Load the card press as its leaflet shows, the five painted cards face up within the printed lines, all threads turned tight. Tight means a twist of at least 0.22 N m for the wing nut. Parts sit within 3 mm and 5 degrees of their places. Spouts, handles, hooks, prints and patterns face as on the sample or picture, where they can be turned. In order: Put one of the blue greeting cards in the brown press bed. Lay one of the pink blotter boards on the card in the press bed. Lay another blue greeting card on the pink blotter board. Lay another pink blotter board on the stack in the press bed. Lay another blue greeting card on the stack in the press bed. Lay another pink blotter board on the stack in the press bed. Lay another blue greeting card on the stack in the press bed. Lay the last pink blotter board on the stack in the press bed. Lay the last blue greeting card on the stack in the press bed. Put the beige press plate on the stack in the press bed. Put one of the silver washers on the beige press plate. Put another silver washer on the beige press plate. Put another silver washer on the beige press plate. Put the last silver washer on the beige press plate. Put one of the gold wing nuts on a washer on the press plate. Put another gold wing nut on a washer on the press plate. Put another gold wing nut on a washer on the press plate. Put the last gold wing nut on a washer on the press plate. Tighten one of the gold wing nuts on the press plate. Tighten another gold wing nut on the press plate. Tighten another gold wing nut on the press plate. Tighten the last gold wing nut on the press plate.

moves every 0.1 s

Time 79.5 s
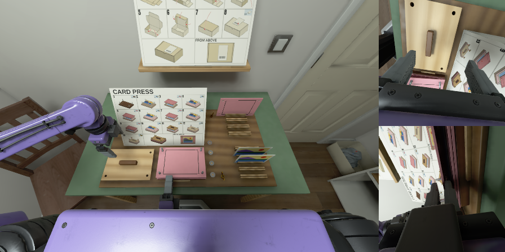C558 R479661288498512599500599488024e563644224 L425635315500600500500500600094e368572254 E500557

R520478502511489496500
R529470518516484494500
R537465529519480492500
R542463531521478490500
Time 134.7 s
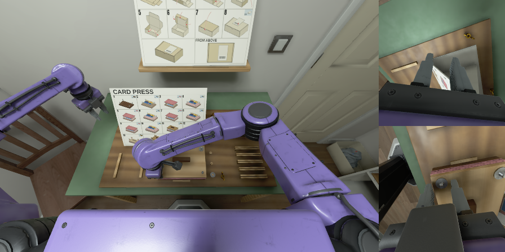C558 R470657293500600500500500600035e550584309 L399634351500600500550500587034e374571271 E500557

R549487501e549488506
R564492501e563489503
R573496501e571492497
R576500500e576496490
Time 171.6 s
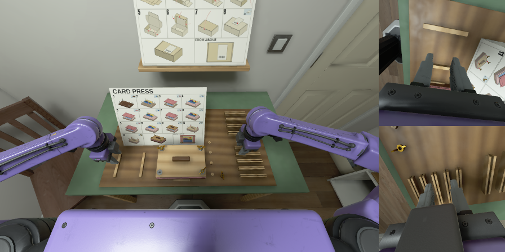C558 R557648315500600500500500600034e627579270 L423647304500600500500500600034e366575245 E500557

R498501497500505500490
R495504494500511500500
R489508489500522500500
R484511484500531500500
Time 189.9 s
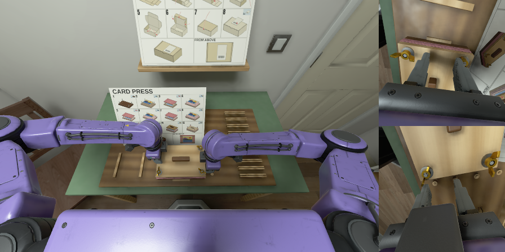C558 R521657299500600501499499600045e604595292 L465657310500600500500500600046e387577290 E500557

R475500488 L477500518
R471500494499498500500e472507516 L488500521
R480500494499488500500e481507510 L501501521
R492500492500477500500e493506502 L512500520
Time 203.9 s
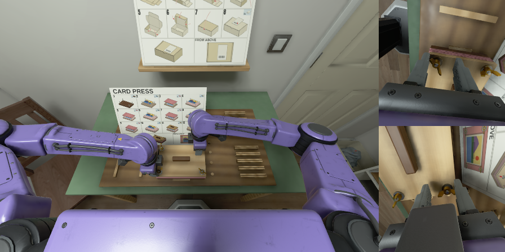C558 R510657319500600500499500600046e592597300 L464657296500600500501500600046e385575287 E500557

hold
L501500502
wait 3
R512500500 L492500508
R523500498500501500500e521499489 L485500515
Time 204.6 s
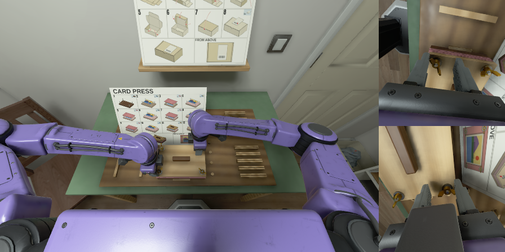C558 R511657319500600500499500600046e593597300 L464657296500600499501501600046e385575287 E500557

R531500493e528499484 L486500520
R531500487 L493500521501499501500
R523501482 L506500520
R513501480 L517500516e515501518
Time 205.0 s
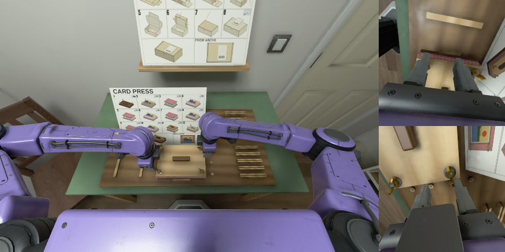C558 R520657316500600500500500600047e601597295 L461657303500600500500500600046e383574286 E500557

R499501481 L526500509e522504523
R487500482 L532500501
R476500488 L532500492
R469500495e473505515 L530500485
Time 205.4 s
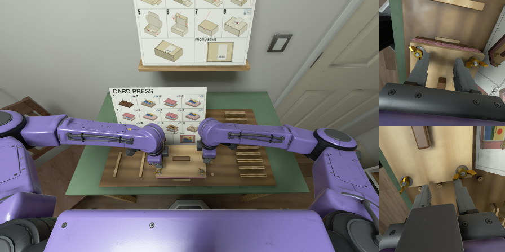C558 R518657310500600500500500600047e600597295 L470657304499600500500500600046e391574294 E500557

R467500505e470505515 L520500481
R468500512e470504514 L508500479
R477499518e478503510 L495500480
R488499520 L484500483
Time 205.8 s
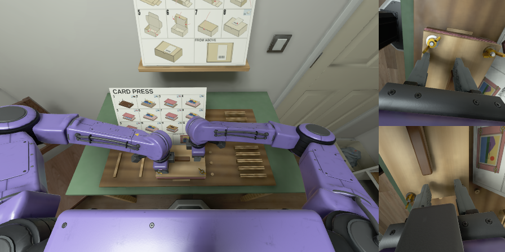C558 R508657313501600500500500600046e591598300 L474657298499600501500499600046e395575296 E500557

R502499520 L475500490
R513500517 L469500497
R524500511 L467500506
R528500506500498500500e524498488 L470500514e475500474
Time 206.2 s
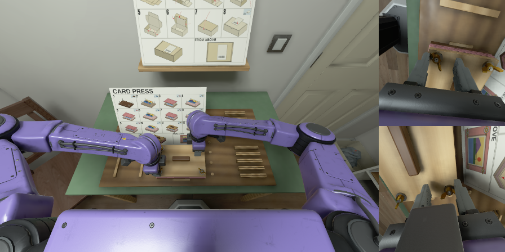C558 R510657319500600500500500600046e592598300 L465657296500600501500499600046e386574289 E500557

R519500506500488500500e515501491 L479500519
R507500509500477500500e502504497 L491500521
R498501508500469500500e495505501 L504500520
R496501506500472500460e495504501 L514500518
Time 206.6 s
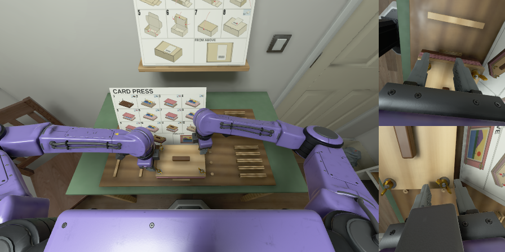C558 R514657321500600500479500598046e595598298 L460657302500600500500500600046e383574286 E500557

R498500503500499500460e498500501 L524500511
R500500501500531500460e500495502 L531500504
R501500500500555500486e501492503 L534500494
R501500500500565500500e501492503 L532499487
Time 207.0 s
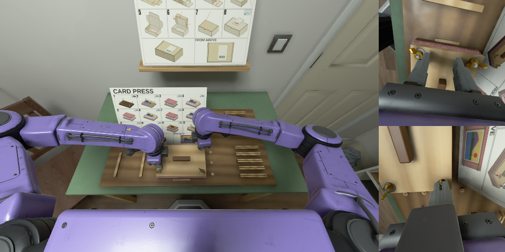C558 R514657322500600500496500600003e595598298 L469657304499600500500500600046e391574294 E500557

R501500500500569500500e501492503 L523500482
R501500500500570500500 L512500479
R501500499500570500500e501491503 L498500479
R501500499500569500500e501492502 L487499481
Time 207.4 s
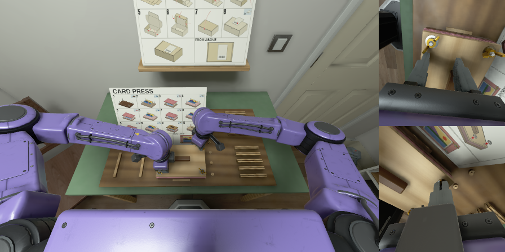C558 R514657322500600500568500573003e595594299 L474657298499600501500499600046e395574297 E500557

R501499499500569500500e500493502 L476499488
R501499498500561500540 L471500494500498500500
R500499498500523500540e500497501 L481500494500488500500
R499499499500478500526e500503499 L494500491500477500500
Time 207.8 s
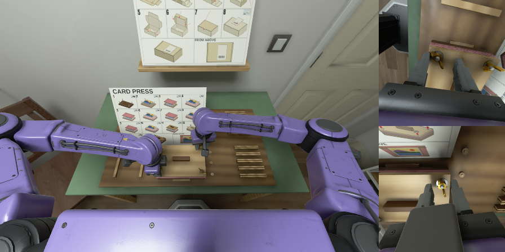C558 R514657322500600500599500516043e595592300 L467657295500600501497499600046e388574290 E500557

R500501500500443500500e500509497 L502500492499470500500
R501501500500427500500e500510496 L504500496499473500460
R501500500500423500500e500510496 L502500499500502500460e501502501
R500500499500422500500e499510497 L501500499500536500462e500503499
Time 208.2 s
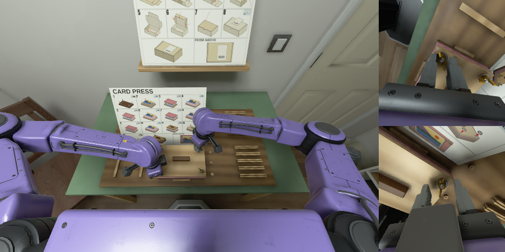C558 R514657321500600500564500577046e595595299 L467657293500600500471500596008e388574291 E500557

R499500500500422500500e499510497 L500500499500562500500
R500500500500422500500e499509497 L500500499500573500500
R500499500500422500500e499510496 L500500500500577500500
R500500500501422500500 L500500500500577500500
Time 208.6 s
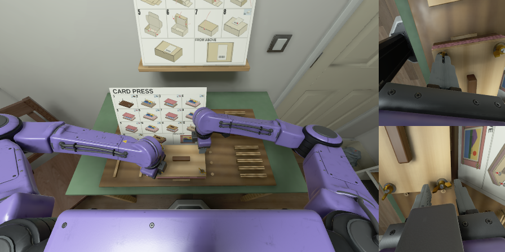C558 R514657321500600499479501598046e595598298 L468657293500600500545500589003e388575290 E500557

R500500500501422500500e498510496 L500500500500573500500e499503498
R500500500501422500500e498510496 L500500500500567500500
R500500500500422500500e498511496 L500500500500559500500
R500500500500426500500 L500500501500551500500
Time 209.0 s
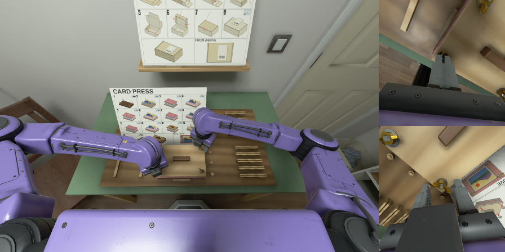C558 R514657322500600500411500545046e594602297 L467657293500600500595500531003e388576290 E500557

R500500500500446500500e499507497 L501500501500535500500
L501500501500520500500
R501500500500489500500
hold
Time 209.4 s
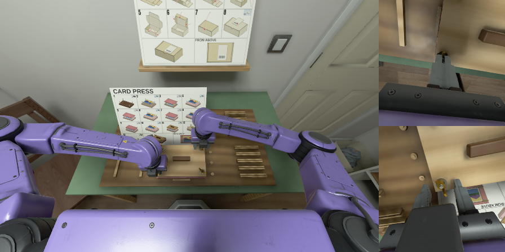C558 R514657322500600500400500500046e594603296 L467657293500600500600500500003e388576290 E500557

hold
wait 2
L500500500500500500500
hold
hold
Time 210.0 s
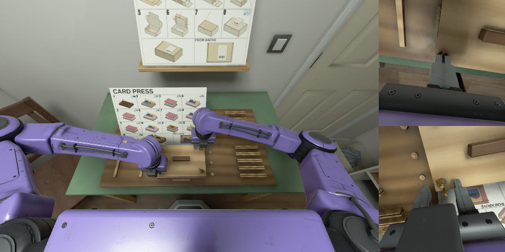C558 R514657322500600500400500499046e594603296 L467657293500600500600500499003e388576290 E500557

hold
R500500500500524500460e500497501 L501500501500500500540
R500501500500548500460 L501500501500496499540
R500501500500567500468e501492504 L501500501500475499540
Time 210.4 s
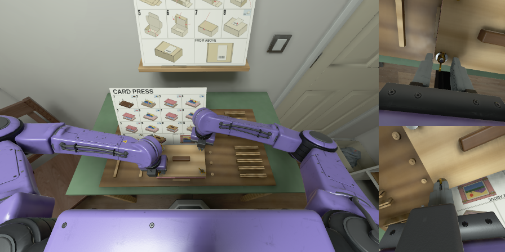C558 R514657322500600500405500530003e594603296 L467657293500600500600500502044e388576290 E500557

R500500500500572500500e501492504 L500500500500451500511
R500500500500570500500 L500500500500433500500
R500500500500565500500e500493503 L500499500500425500500e502497502
R500500500500559500500 L500500500500423500500
